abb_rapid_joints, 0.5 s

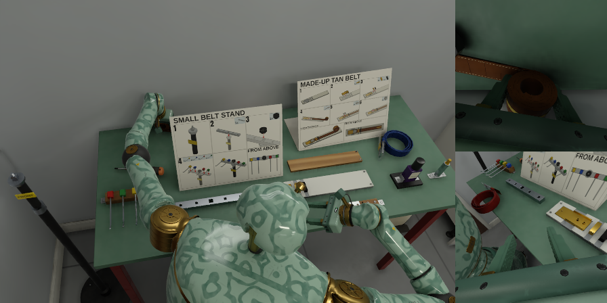R joints 61 61 -54 129 -87 61 -55, 386 -91 141, -2 85 -53, 100 2 0, 52. L joints 82 56 -70 42 -125 81 160, 604 611 23, 30 10 -95, -31 95 0, 64. Torso joints 276. Base. Camera -253 -62 1188, 57 24 -79, 42 -91 3
T_ROB_R: MoveAbsJ [61.4,60.8,-54.4,129.0,-87.2,61.0,-55.1], vmax, fine, tool0;
T_ROB_R: g_MoveTo 52.3;
T_ROB_L: MoveAbsJ [82.4,56.2,-69.6,42.2,-124.7,80.8,159.8], vmax, fine, tool0;
T_ROB_L: g_MoveTo 63.9;
Set_torso [275.8];
Set_base [0.0,0.0,0.0];

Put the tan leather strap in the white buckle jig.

T_ROB_R: MoveAbsJ [61.5,60.7,-54.4,128.9,-87.2,61.1,-55.0], vmax, fine, tool0;
T_ROB_L: MoveAbsJ [82.5,56.0,-69.7,41.5,-124.6,80.8,159.6], vmax, fine, tool0;
T_ROB_L: g_MoveTo 61.0;
